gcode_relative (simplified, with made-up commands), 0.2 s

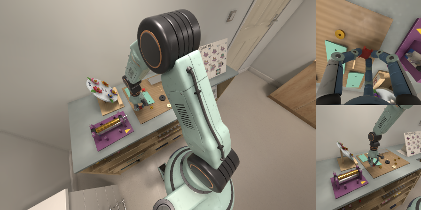R 460 100 71, 0 0 -100, 18 98 0, 20, tips 0 -26 147, 12 8 147, -12 8 148. Base. Camera 33 176 691, 50 -27 -82, -47 -88 0

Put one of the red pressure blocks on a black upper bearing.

G91 G1 X-3.0 Y15.7 Z20.1 A0.0 B0.0 C1.9 S5.9
